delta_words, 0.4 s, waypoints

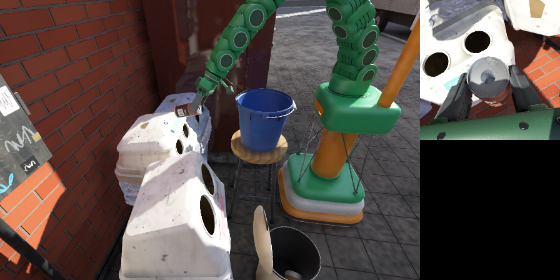R -69 395 761, -51 84 -18, -22 -33 -92, 51. Camera 1305, -2 59 80, 100 3 0

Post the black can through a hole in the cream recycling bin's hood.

R right 4 down 17 near 3 ccw 1 close 2
